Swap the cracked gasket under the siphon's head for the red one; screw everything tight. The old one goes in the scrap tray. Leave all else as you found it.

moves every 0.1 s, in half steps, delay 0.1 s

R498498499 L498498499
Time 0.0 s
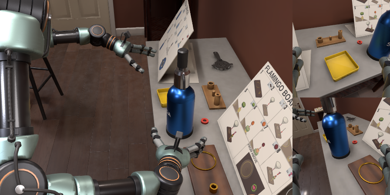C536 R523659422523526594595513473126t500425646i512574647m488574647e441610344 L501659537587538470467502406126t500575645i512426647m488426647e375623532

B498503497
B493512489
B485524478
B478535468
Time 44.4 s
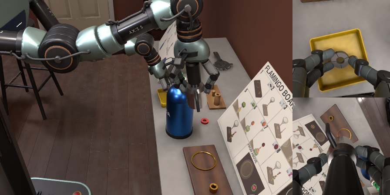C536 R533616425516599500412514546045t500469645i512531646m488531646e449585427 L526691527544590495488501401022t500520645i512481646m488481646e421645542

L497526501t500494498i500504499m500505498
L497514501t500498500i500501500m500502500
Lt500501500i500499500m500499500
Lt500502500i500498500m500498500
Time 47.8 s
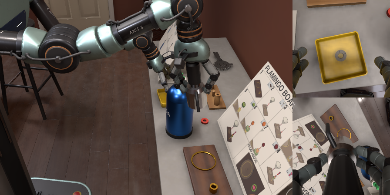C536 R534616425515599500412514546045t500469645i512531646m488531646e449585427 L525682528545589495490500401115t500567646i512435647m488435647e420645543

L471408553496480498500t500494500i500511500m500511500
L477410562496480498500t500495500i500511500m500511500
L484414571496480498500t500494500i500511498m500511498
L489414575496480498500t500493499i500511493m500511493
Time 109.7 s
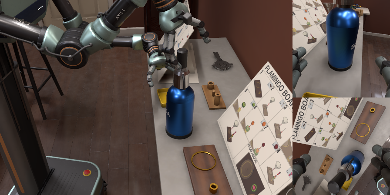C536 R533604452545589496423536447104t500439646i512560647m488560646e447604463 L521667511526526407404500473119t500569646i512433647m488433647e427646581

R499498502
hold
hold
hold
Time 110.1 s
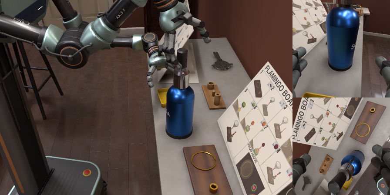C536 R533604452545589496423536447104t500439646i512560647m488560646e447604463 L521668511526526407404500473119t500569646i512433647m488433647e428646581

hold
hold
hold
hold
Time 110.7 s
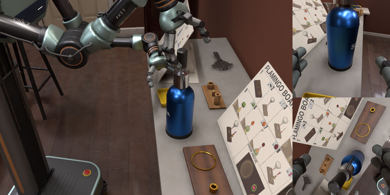C536 R533604452545589496423536447104t500439646i512560647m488560646e447604463 L521668511526526407404500473119t500569646i512433647m488433647e428646581

done
